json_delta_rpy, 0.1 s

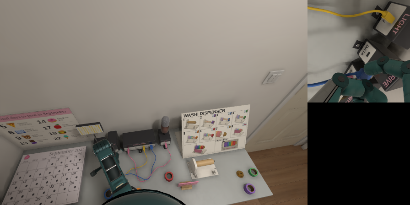R 485 145 90, 53 -2 -85, 85 -2 53, 26, tips 0 29 106, 16 9 137, -14 8 135. Base. Camera 108 -14 913, 67 -12 -74, -18 -98 0

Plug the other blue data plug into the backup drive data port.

{"arm": {"position": {"x": 1.1, "y": 1.1, "z": -5.9}, "rotation": {"roll": 0.6, "pitch": 0.4, "yaw": 0.5}, "grip": 0.07}}
